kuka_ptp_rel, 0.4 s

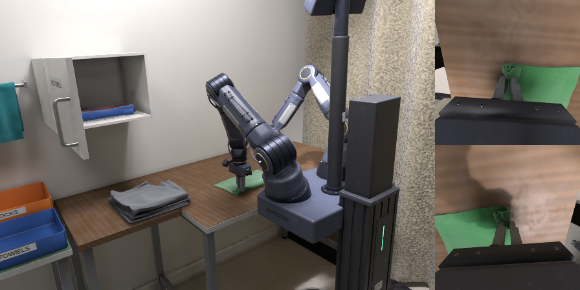R joints 1 51 10 110 -52 36 -39, 420 -139 27, -4 -1 -100, -100 -2 4, 10. L joints -10 53 6 108 -47 35 -32, 414 82 29, -3 0 -100, 100 3 -3, 11. Torso joints 537. Base. Camera -718 958 665, 80 -53 -28, -57 -82 -6

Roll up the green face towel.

R: PTP_REL {A1 4.12, A2 5.37, A3 5.40, A4 -11.85, A5 11.55, A6 18.78, A7 -11.90}
R: GRIP(7.8)
L: PTP_REL {A1 6.93, A2 4.91, A3 7.14, A4 -11.51, A5 11.13, A6 18.48, A7 -12.87}
L: GRIP(8.4)
